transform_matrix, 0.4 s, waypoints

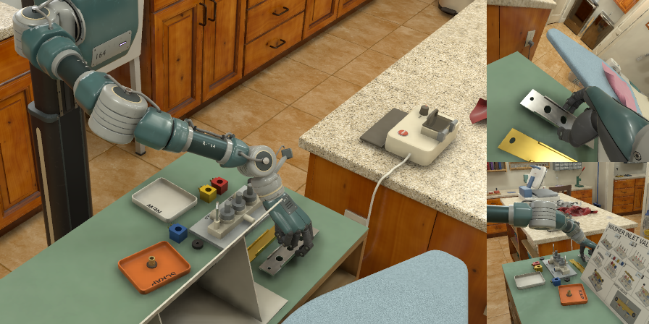R 702 -30 879, -1 0 -100, 100 0 -1, 35, tips 15 22 124, 23 72 125, 6 72 125, -10 41 61, -21 40 55. Base. Camera 1312 -1154 2045, -45 67 -59, 81 59 5
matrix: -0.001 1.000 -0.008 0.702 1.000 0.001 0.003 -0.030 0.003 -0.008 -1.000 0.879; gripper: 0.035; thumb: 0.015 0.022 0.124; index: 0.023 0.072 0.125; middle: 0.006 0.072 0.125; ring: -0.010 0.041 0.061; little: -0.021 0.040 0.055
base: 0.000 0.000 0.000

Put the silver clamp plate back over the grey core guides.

matrix: -0.001 1.000 -0.009 0.682 1.000 0.001 0.004 -0.027 0.004 -0.009 -1.000 0.972; gripper: 0.020; thumb: 0.016 0.041 0.119; index: 0.023 0.062 0.123; middle: 0.006 0.062 0.122; ring: -0.010 0.041 0.057; little: -0.021 0.041 0.052
